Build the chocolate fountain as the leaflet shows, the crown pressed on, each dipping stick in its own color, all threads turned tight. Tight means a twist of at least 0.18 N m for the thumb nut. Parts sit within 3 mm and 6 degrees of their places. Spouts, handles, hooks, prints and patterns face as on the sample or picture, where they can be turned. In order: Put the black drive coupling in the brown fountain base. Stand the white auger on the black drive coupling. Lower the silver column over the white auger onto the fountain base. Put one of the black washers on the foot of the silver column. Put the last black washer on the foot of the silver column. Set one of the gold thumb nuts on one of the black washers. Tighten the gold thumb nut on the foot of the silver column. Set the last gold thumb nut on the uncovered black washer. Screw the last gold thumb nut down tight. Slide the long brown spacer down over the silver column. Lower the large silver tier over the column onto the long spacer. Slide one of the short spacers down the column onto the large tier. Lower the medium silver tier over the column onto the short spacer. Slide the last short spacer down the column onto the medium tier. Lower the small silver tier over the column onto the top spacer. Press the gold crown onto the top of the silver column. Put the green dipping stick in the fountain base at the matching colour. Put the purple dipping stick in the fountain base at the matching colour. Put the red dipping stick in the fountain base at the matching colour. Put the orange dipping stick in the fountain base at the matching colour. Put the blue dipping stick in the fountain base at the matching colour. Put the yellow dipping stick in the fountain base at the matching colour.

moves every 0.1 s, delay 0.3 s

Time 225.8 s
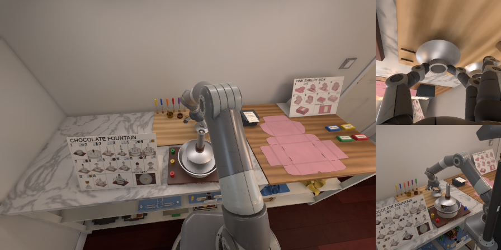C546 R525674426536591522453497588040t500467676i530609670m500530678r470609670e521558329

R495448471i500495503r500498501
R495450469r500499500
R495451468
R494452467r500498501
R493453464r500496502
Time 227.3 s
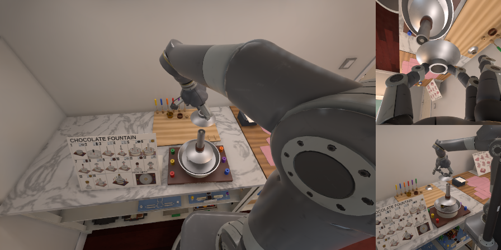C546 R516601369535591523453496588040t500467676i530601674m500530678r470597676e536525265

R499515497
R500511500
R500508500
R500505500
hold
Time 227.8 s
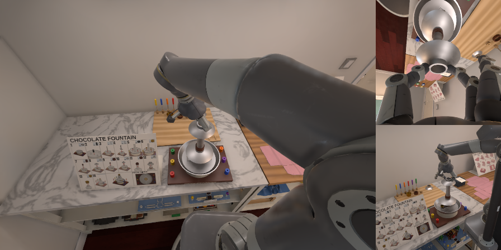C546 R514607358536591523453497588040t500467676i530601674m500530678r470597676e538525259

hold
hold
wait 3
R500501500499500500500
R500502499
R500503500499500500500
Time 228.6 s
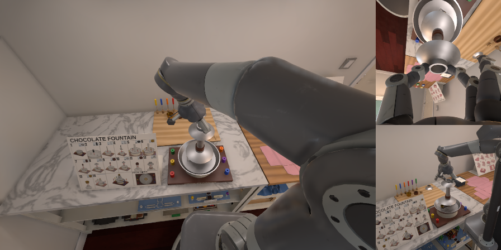C546 R514609358536591522453497588040t500467676i530601674m500530678r470597676e538525259

R500504500
R500505500
R500505499
R500504499
R500504500
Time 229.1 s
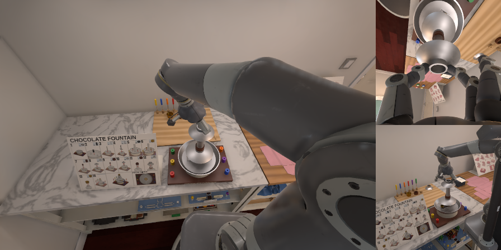C546 R514611358536591521453498588040t500467676i530601674m500530678r470597676e537525260

R500502500
hold
hold
hold
R500503500
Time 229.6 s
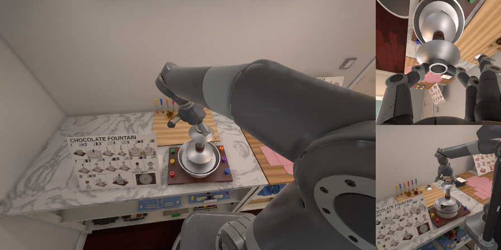C546 R514613358536591521453498588040t500467676i530601674m500530678r470597676e537525261

R500509500
R500517500
R500524500
R500529500
R500531500
R500528500
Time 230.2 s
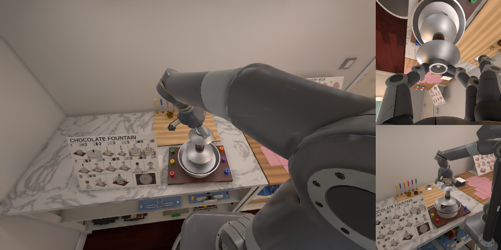C546 R514619358536591521453498588040t500467676i530601674m500530678r470597676e537525262

R500523499
R500517499
R500512500
R500508500
R501505500
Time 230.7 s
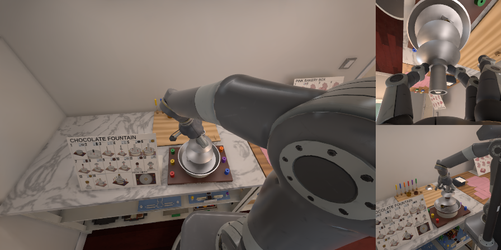C546 R514634358536591521453498588040t500467676i530601674m500530678r470597676e534525268

R500503500
R500502500
hold
hold
Rt500508498m500489497
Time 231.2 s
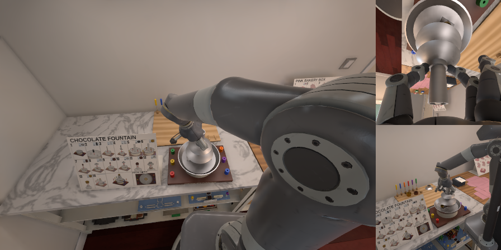C546 R514638358536591521453498588042t500466676i530601674m500531678r470597676e533526270

Rt500499500m500499500
Rt500498500m500501500
Rt500497500m500502500
R499498499t500497500m500504500
R498494498t500493500i500507496m500508500r500508496
R495486496t500494500i500514491r500516491
R491480495i500518488m500504500r500521487
R484473494499499500500t500498500i500515488r500518487
R477468496498498500500i500510492r500510492
R472471503498495500500i500506494r500507494
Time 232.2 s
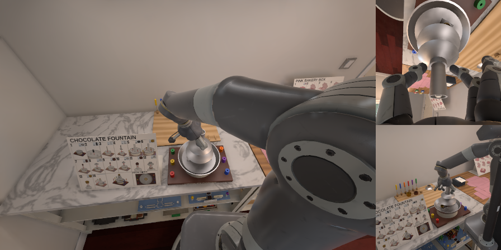C546 R512633357536591521453498588056t500460676i530610669m500539678r470608670e534525268

R469478514497492501500i500504497r500505496
R469490529496489502500
R470502540495486502500i500501499
R475511545495482502500
R482516547496479503500i500501499r500501499
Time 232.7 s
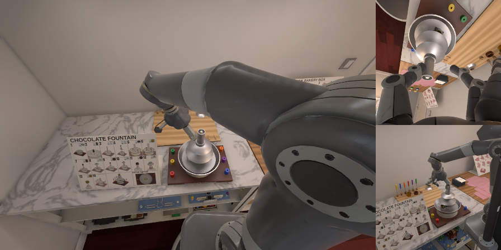C546 R498619360532592521444500583057t500459676i530624657m500539678r470624658e533526268

R488518545496478504500i500504496
R492518543496478504500
R495518541497478504500
R498518540499478503500i500503497r500502498
R500518539500478503500
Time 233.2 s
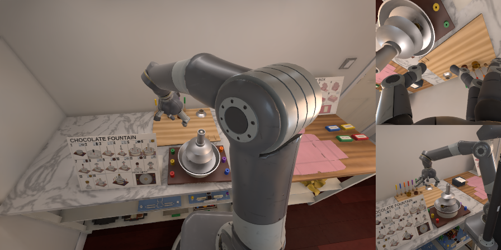C546 R486626384520596521418505557057t500459676i530622659m500539678r470623658e524531288

R500519539499478504500i500503497
R501519539500478504500
R503519539501478503500
R503519538501478503500i500503497
R502521538502478503500
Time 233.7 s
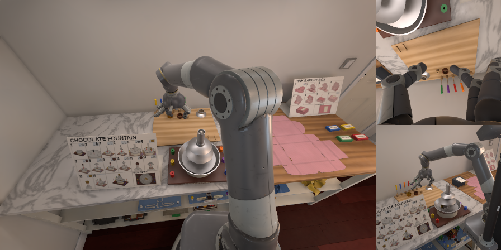C546 R485636406506597522402502518057t500459676i530621660m500539678r470623659e525538305

R503522541503478503500
R503523542503478503500i500503497
R502526544504478503500
R502529547505479503500i500503497
R501531548505482503500i500503497
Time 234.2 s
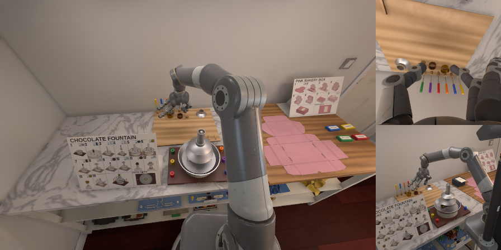C546 R485647427491597523403497476057t500459676i530620661m500539678r470623659e530550323

R501532546504485503500i500503497
R500531541504488502500i500503497
R499530534504492501500i500503497
R499525524503496501500i500504496
R499521516502498500500
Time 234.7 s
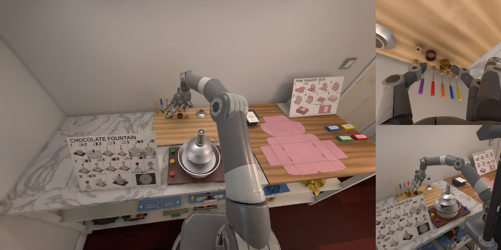C546 R485663452478595523417495444057t500459676i530617663m500539678r470623659e533576343

R499516509501499500500i500506495
R499512504
R500508502
R500505501i500505496
R500503500i500505496
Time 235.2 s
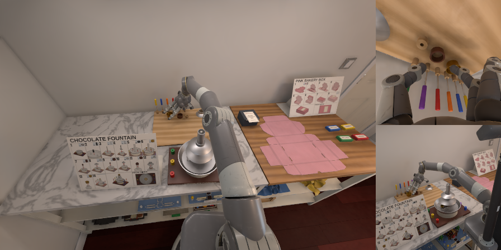C546 R484675462476594524422496438057t500459676i530616664m500539678r470623659e529597351

Ri500505496
Ri500504496
Ri500503497
hold
hold
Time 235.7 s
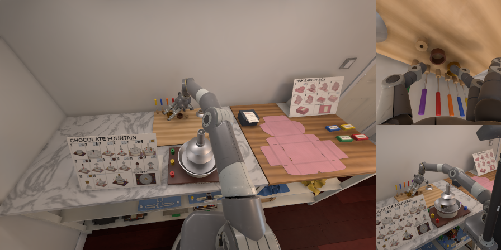C546 R484677463476594524421496438057t500459676i530622659m500539678r470623659e529598352

R500504500
R500508500
R499513500
R499516501
R500514501
R500510500
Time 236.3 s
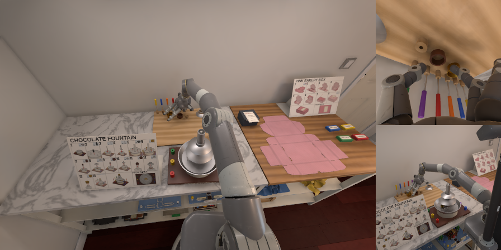C546 R484678463476594524421496438057t500459676i530625657m500539678r470623659e529599352

R500507499
R500505500
R500503501
R500501500
hold
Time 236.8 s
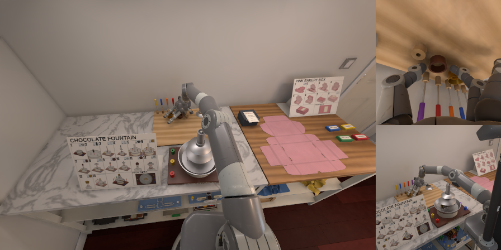C546 R484685463476594524421496438057t500459676i530625657m500539678r470623659e528603353

hold
R500500500
hold
Rt500504500m500496500r500502498
Rt500505500m500495500
hold
Rt500505500m500495500
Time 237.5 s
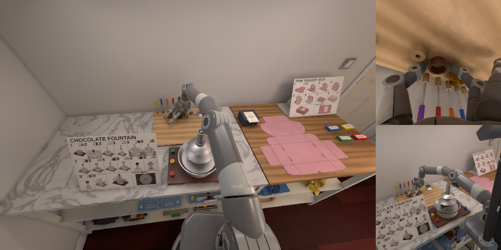C546 R484686463476594524421496438057t500459676i530625657m500539678r470623659e528603353

Rt500505500m500495500
Rt500505500m500495500
Rt500501500m500499500
Rt500504499i500497502m500492498r500501499
Rt500508498i500493506m500485496r500497502
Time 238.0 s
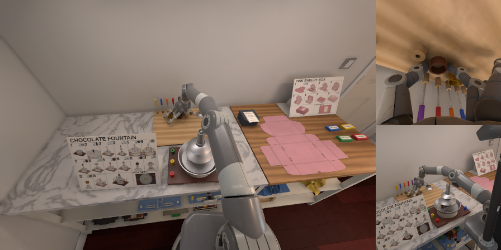C546 R484686463476594524421496438044t500465676i530625657m500533678r470622659e528603353

Rt500511497i500493506m500482495r500493505
R500499500t500511497i500492506r500492506
R500495500t500513497i500492506m500482495r500495504
R500490499i500492506r500498501
R502483496i500492505
R503477491500501500500i500492505
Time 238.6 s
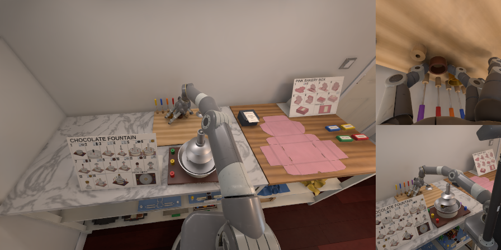C546 R484686463476594524421496438041t500466676i530616664m500531678r470610669e528603353

R506469482500503500500t500512497i500492505r500502498
R508464472499504500500i500492505
R510462464499507500500i500492504
R511462460498509499500
R513462458497512499500
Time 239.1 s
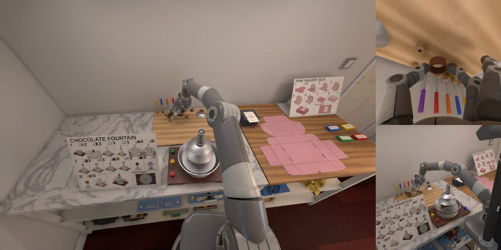C546 R486673457477594526420496441041t500466676i530604672m500531678r470603674e532589349

R512463457497514499500i500497501
R513465456498515499500
R512466456498516499500
R512466455497518499500
R512466455498519499500
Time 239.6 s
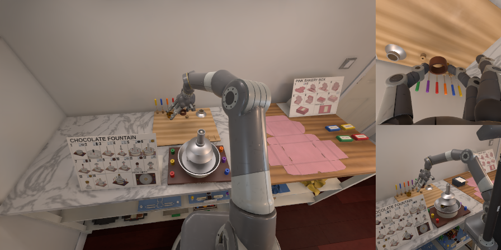C546 R492653434484595528409496460041t500466676i530596676m500531678r470602674e538557331

R513466455498519499500
R513466454499519499500
R512467454499518499500
R512468454500517499500
R512469454500516500500
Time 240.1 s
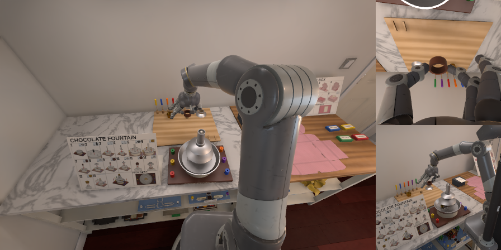C546 R500634409495595531400496494041t500466676i530595676m500531678r470602674e537536304

R513469453500516500500
R514470453500514499500
R513471453500511499500
R513475454500509500500
R512479457500507500500
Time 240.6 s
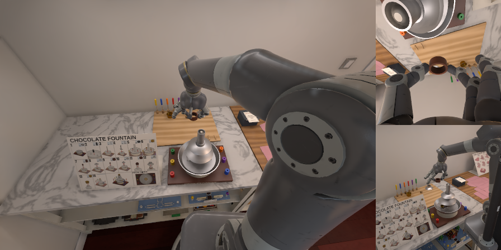C546 R507616383505594533403496525041t500466676i530595676m500531678r470602674e536526273

R510488465
R507497475499502499500
R504506486
R501512495
R500512499
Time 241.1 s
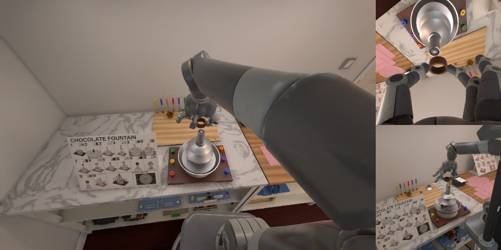C546 R514606360509594534407495537041t500466676i530595676m500531678r470602674e537526245

R499509500499500500500
R499506500
R500503501
hold
R500500500
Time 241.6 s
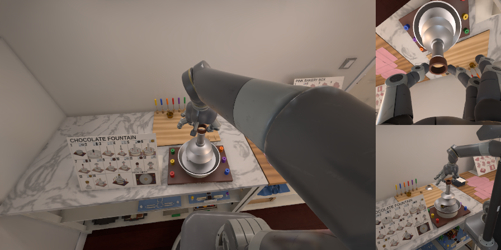C546 R514612357510594533407496538041t500466676i530595676m500531678r470602674e537526242

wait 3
R501500500
R501502500
R501504500
R500505500
R500505500
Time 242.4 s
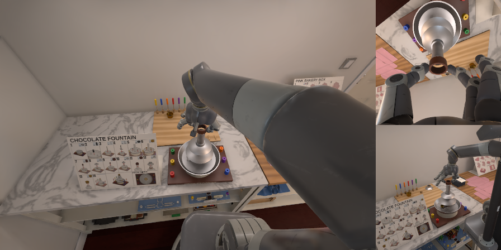C546 R515612358510594533407496538041t500466676i530595676m500531678r470602674e537526243

R500506500
R500505500
R500504500
hold
hold
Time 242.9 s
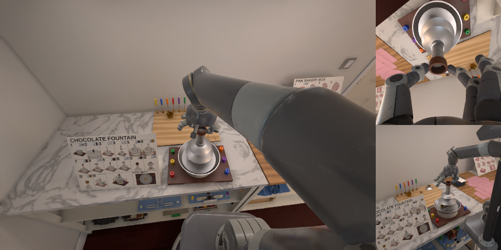C546 R515615358510594533408496538041t500466676i530595676m500531678r470602674e537526244

hold
R500505500
R500511500
R500520500
R501527500
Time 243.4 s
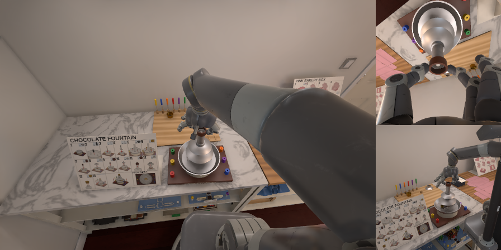C546 R515616358510594533407496538041t500466676i530595676m500531678r470602674e537526244

R501525500
R500520500
R500514499
R500509499
R500506500
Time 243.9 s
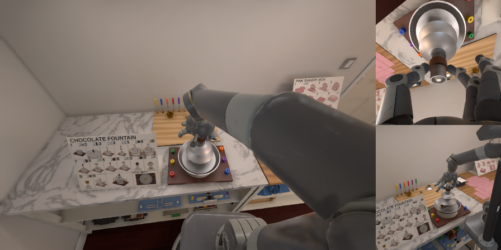C546 R515628358510594533407497538041t500466676i530595676m500531678r470602674e537525248

R500504500
hold
hold
Rt500506499m500491498r500503498
Rt500501500m500499500r500501500
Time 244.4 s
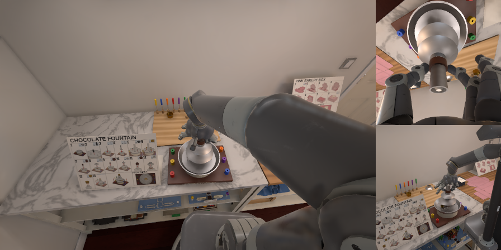C546 R515632358510594533407496538041t500466676i530595676m500531678r470602674e537525250

Rt500498500m500501500
Rt500497500m500502500
R500498499t500496500m500503500
R500493498t500493500i500509496m500507500r500507496
R499486495t500495500i500517491m500506500r500513491
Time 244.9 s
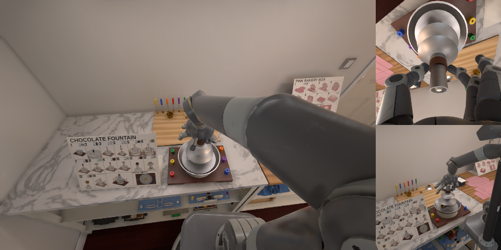C546 R515632358510594533407496538044t500465676i530595676m500533678r470602674e537525250

R498482494i500517490r500511492
R498482498i500516489r500510492
R500485506500500500500i500514489r500511491
R502492520500499500500i500511492r500510492
R504500533500497500500i500507495r500507494
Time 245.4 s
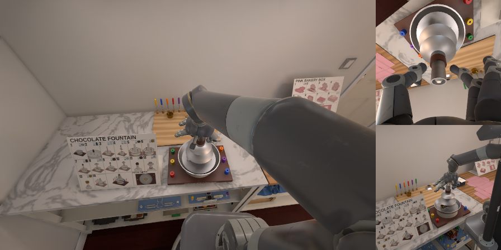C546 R514626356509594533407496538057t500459676i530611668m500539678r470613667e537526246

R505508545500495500500
R507513552500493501500i500501499
R508516555500490501500r500501499
R508517556501488501500
R508518555501487501500
